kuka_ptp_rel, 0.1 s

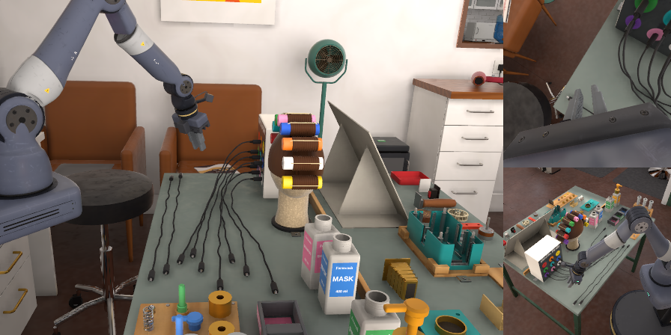R joints 6 47 85 5 26 -10, 621 -49 121, 39 0 -92, 1 -100 1, 19. Torso joints 524. Base. Camera -439 -1042 545, 76 56 -32, 60 -80 4

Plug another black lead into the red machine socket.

PTP_REL {A1 -0.79, A2 0.80, A3 0.98, A4 3.41, A5 -1.28, A6 -6.25}
